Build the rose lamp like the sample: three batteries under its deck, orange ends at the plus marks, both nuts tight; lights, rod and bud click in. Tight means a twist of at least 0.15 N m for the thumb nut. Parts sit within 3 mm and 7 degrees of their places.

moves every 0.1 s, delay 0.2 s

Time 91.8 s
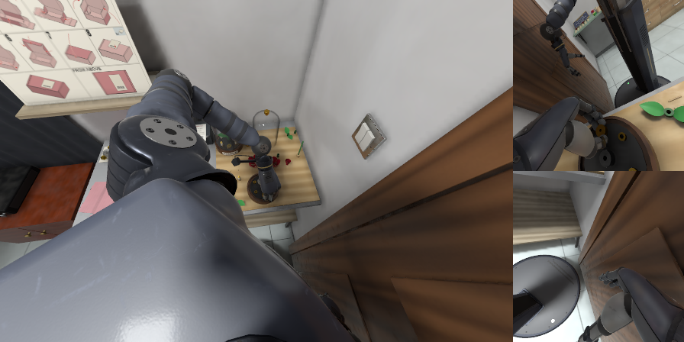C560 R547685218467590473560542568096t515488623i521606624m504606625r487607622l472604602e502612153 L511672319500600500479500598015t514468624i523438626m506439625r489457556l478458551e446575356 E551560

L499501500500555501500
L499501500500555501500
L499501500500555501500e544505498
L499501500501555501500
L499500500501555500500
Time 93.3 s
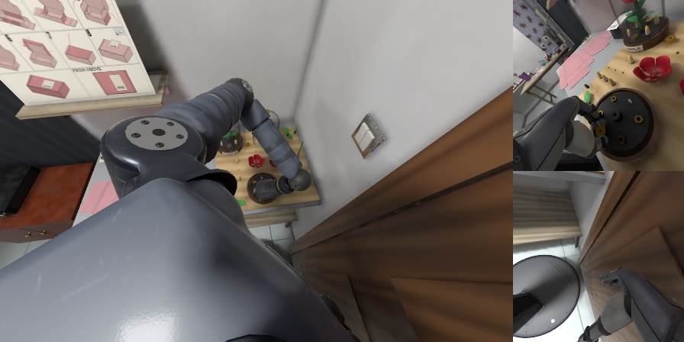C560 R547685218467590473560542568096t515488623i521606624m504606625r487607622l472604602e502612153 L511672319500600500599500485016t514469624i524439625m506439625r489457556l478458551e488581355 E551560

L500499500500485500500t500503500i500496500m500496500
L500499500500463500500t501504500i500494501m500494500r500501502l500501501
L500500500500449500500t501503500i501496500r501503504l501503503
L500501500500445499500t501501500r500502506l501502505
L499500500500445499500r500501504l501501503e462496504
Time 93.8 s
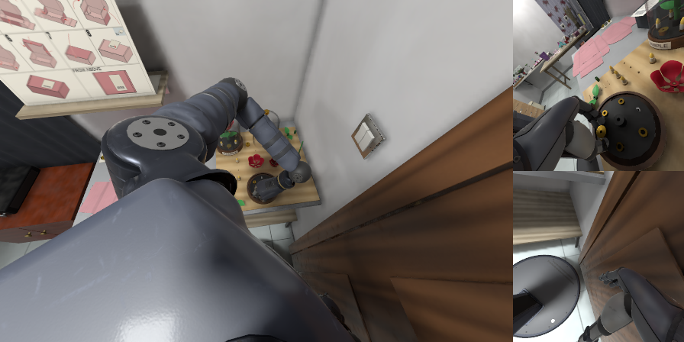C560 R547685218467590473560542568096t515488623i521606624m504606625r487607622l472604602e502612153 L510672319500600500598500521027t514475625i523433626m506433625r490458557l478459552e484581356 E551560

L499500500500445499500l500500502
L500500499500445499500r500500502l500500502
L500500499500445499500
L500500500500445499500r500500502e456488497
L500500500500445499500r500500502l501500502
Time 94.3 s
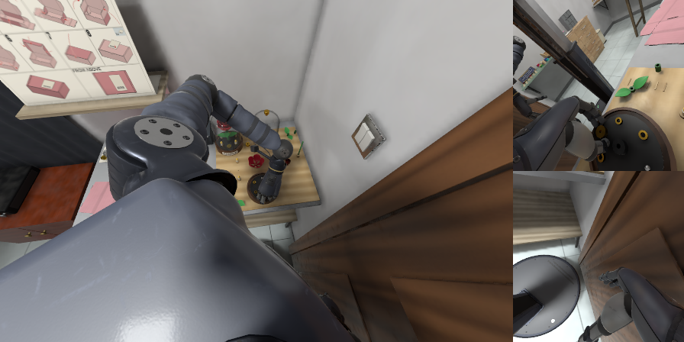C560 R547685218467590473560542568096t515488623i521606624m504606625r487607622l472604602e502612153 L510672319499600501532499595028t515475625i524432625m506432625r490460563l478461557e462580357 E551560

L500500499500447499500r500500502
L500499499500451499500r500500502
L500499499500456499500l500500501
L500500499500466499500
L500500499500474499500
